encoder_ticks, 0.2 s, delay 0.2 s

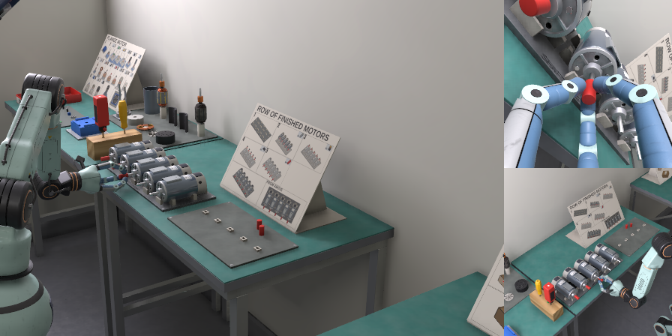R joints -58 49 111 58 -84 44, 436 393 842, 99 1 -11, 6 -87 49, 10, tips 0 -11 146, 12 8 146, -11 6 146. Torso joints 165. Base. Camera -421 -1660 1722, 52 78 -36, 83 -55 0
1392,2605,3309,2703,1097,2544,10,0,-11,146,12,8,146,-11,6,146,165,0,0,2048

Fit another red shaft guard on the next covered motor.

1411,2606,3290,2686,1112,2533,0,0,-5,143,5,3,142,-3,3,142,165,0,0,2048
